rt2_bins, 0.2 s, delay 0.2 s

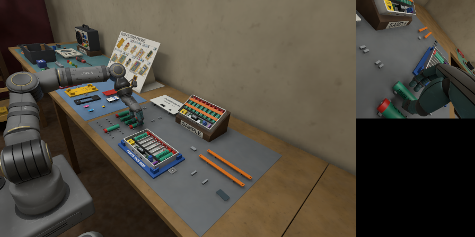R 455 72 26, 0 0 -100, 0 -100 0, 26, tips 13 20 104, 20 59 105, 6 59 105. Base. Camera 51 -585 508, 60 61 -52, 73 -68 6

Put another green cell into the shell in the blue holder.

0 128 128 127 128 128 128 172 128 128 128 128 128 128 128 128 128 128 128 128
